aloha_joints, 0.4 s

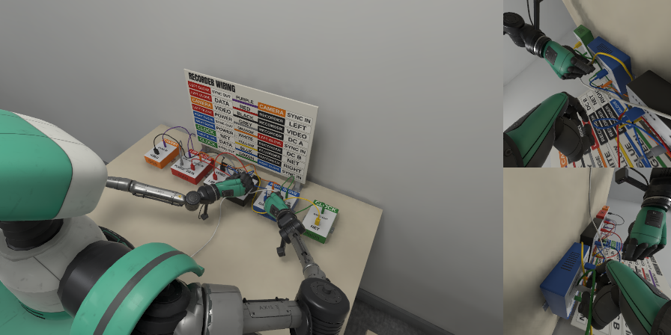R joints 59 50 -90 81 34 8 -38, 608 -174 69, 88 1 -48, -1 100 0, 0, tips 19 36 106, 19 57 110, 7 45 63, -10 43 56, -22 41 51. L joints 53 26 -87 87 -53 -39 25, 597 -23 147, 99 15 -6, -15 99 0, 0, tips 18 -37 106, 19 -57 108, 6 -44 74, -10 -40 66, -22 -39 59. Torso joints 319. Base. Camera -26 -421 917, 61 36 -70, 50 -87 -1
[0.920, 0.452, -1.525, 1.512, -0.927, -0.681, 0.435, 0.00, 0.018, -0.037, 0.106, 0.019, -0.057, 0.108, 0.006, -0.044, 0.074, -0.010, -0.040, 0.066, -0.022, -0.039, 0.059, 1.026, 0.872, -1.568, 1.422, 0.600, 0.132, -0.661, 0.00, 0.019, 0.036, 0.106, 0.019, 0.057, 0.110, 0.007, 0.045, 0.063, -0.010, 0.043, 0.056, -0.022, 0.041, 0.051, 0.319, 0.000, 0.000, 0.000]

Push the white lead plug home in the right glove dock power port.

[0.920, 0.451, -1.525, 1.509, -0.928, -0.680, 0.436, 0.00, 0.018, -0.037, 0.107, 0.019, -0.057, 0.108, 0.006, -0.044, 0.074, -0.010, -0.041, 0.066, -0.021, -0.040, 0.059, 1.055, 0.888, -1.581, 1.449, 0.601, 0.120, -0.645, 0.00, 0.019, 0.049, 0.099, 0.022, 0.041, 0.099, 0.007, 0.046, 0.062, -0.010, 0.043, 0.056, -0.021, 0.041, 0.051, 0.319, 0.000, 0.000, 0.000]
